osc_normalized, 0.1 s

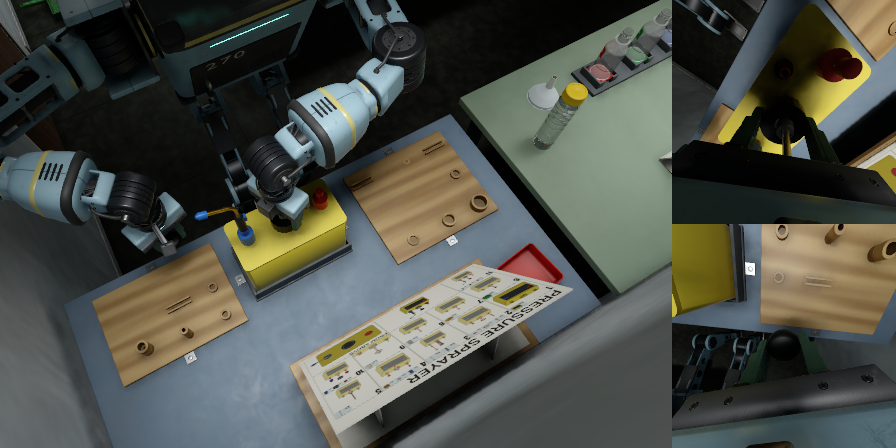R 379 -328 162, 0 2 -100, 32 -95 -2, 40. L 470 -102 215, 0 0 -100, 91 42 0, 57. Base. Camera 895 -215 1141, -35 20 -92, 49 87 0

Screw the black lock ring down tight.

[0.000, 0.000, 0.000, 0.000, 0.000, 0.000, 0.44, 0.002, 0.002, 0.003, 0.000, -0.001, 0.158, 0.15, 0.000, 0.000, 0.000]
